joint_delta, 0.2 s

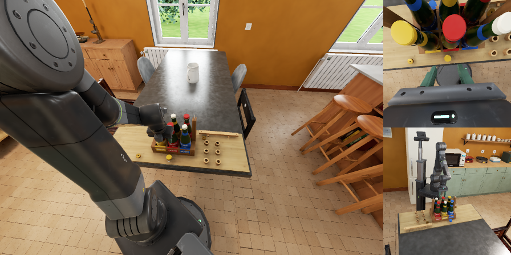R joints 41 16 121 -4 33 17, 251 -266 217, 10 -14 -98, -82 -57 0, 52. Torso joints 483. Base. Head -49 48. Camera -118 -60 763, 44 -50 -74, -75 -66 0

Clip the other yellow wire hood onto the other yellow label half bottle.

R499493496501512500500 T479 B500500500 E501500
